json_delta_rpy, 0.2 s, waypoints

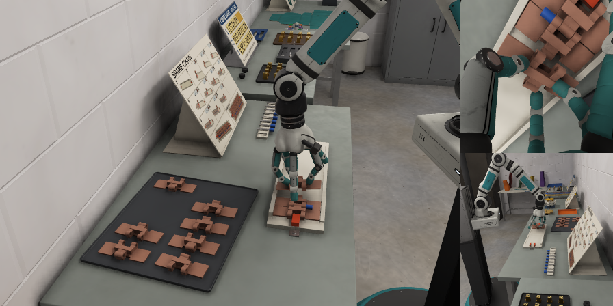R 486 -44 62, -12 12 -99, 79 -59 -17, 41, tips 0 -28 147, 102 -34 138, 17 24 147, -16 23 146, -103 -33 137. Base. Camera 764 912 703, -9 -86 -50, -99 11 -2

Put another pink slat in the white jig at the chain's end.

{"arm": {"position": {"x": -4.2, "y": 0.8, "z": -0.8}, "rotation": {"roll": 0.0, "pitch": 0.5, "yaw": 0.7}, "grip": 0.17, "thumb": {"thumb_x": 0.0, "thumb_y": 2.9, "thumb_z": -1.0}, "index": {"index_x": -0.1, "index_y": 0.0, "index_z": 0.1}, "middle": {"middle_x": -1.8, "middle_y": -3.8, "middle_z": -1.3}, "ring": {"ring_x": 0.3, "ring_y": -0.4, "ring_z": -0.6}, "little": {"little_x": 1.0, "little_y": 0.0, "little_z": 1.0}}, "base": {"forward": -0.5, "left": 0.8, "turn_left": 0.0}}
